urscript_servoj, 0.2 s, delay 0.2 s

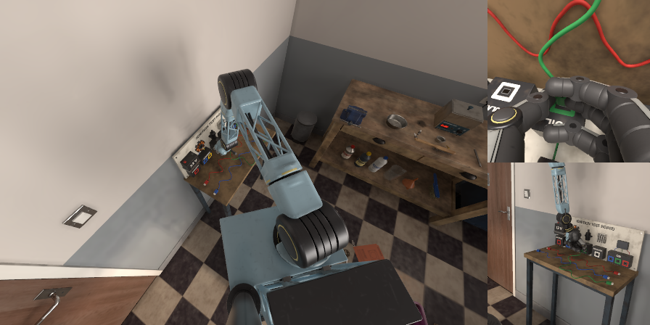R joints -10 74 2 95 -11 -22 -113, 814 182 62, 52 20 -83, -63 74 -22, 11, tips 0 -30 180, 30 -16 151, 0 5 171, -30 -20 145. Torso joints 854. Base. Head -13 58. Camera 7 188 1140, 51 -11 -85, -22 -98 0
servoj([-0.1821, 1.2983, 0.0303, 1.6504, -0.1833, -0.3923, -1.9688])
rq_move(237)
set_thumb([0.000, -0.030, 0.180])
set_index([0.030, -0.016, 0.151])
set_middle([0.000, 0.005, 0.171])
set_ring([-0.030, -0.020, 0.145])
set_torso([0.854])
set_base([0.000, 0.000, 0.0000])
set_head([-0.2217, 1.0207])

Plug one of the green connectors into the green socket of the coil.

servoj([-0.1868, 1.3009, 0.0300, 1.6417, -0.1810, -0.3848, -1.9674])
rq_move(255)
set_thumb([0.000, -0.014, 0.176])
set_middle([0.000, -0.012, 0.161])
set_ring([-0.030, -0.020, 0.144])
set_base([0.000, 0.000, -0.0004])
